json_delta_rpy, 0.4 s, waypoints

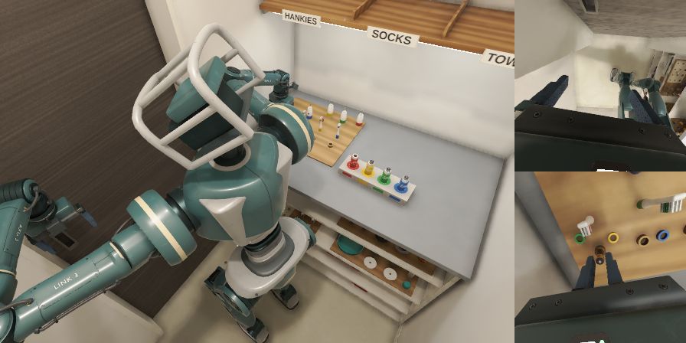R 376 -540 62, 1 0 -100, -99 -11 -1, 20. L 311 402 251, 0 0 -100, 0 -100 0, 110. Base. Camera -375 241 943, 51 -40 -76, -69 -72 -9

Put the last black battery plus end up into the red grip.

{"right": {"position": {"x": 0.2, "y": 0.0, "z": 2.6}, "rotation": {"roll": -0.1, "pitch": 0.1, "yaw": 0.0}, "grip": 0.07}, "left": {"position": {"x": 0.1, "y": -0.2, "z": 0.0}}, "base": {"forward": -0.2, "left": 0.1, "turn_left": 0.0}}
